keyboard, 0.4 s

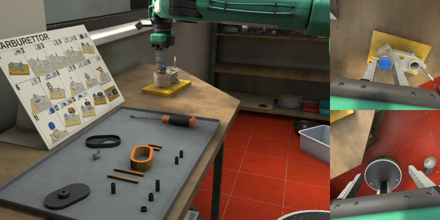R 336 145 1360, 0 100 0, 60 0 80, 110. L -9 294 1299, -1 100 0, 40 0 92, 37. Base. Camera 404, 0 34 94, 100 -1 0

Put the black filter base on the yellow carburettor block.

L> a5 r26 s14 q1 x1
